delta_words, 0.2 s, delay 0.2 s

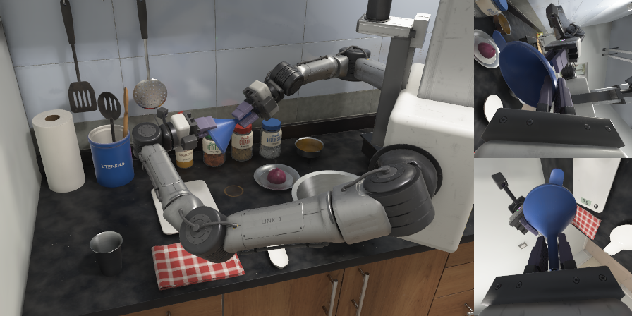R 17 576 1112, -74 48 -48, 46 87 16, 21. L -67 575 1069, 88 -2 48, 15 -94 -31, 8. Base. Camera 849, 1 54 84, 100 -1 0

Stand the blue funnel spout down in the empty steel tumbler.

R right 0 tipaway 0 open 17 L left 1 tipaway 0 close 1 B500500500
